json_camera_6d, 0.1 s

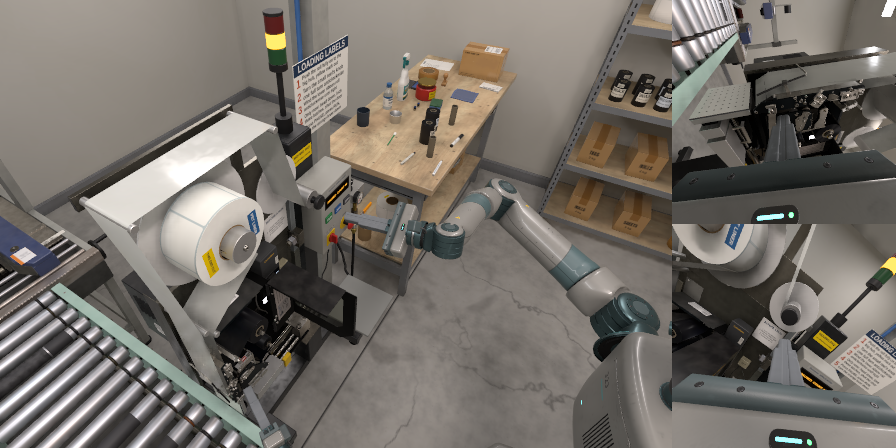R 37 -16 1054, -87 -22 44, 36 -89 27, 0. L -237 458 1092, -54 -67 51, 8 -64 -77, 0. Base. Camera 2043, 0 -73 -69
{"right": {"position": [0.037, -0.016, 1.054], "rotation": [-0.333, -0.389, -0.859, 0.358, -0.895, 0.267], "gripper": 0.000}, "left": {"position": [-0.237, 0.458, 1.092], "rotation": [-0.839, 0.376, -0.394, 0.076, -0.636, -0.768], "gripper": 0.000}, "base": [0.000, 0.000, 0.000]}

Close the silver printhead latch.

{"right": {"position": [0.037, -0.015, 1.051], "rotation": [-0.332, -0.389, -0.859, 0.359, -0.895, 0.267], "gripper": 0.000}, "left": {"position": [-0.227, 0.431, 1.061], "rotation": [-0.839, 0.375, -0.395, 0.066, -0.650, -0.757], "gripper": 0.000}, "base": [0.000, 0.000, 0.001]}
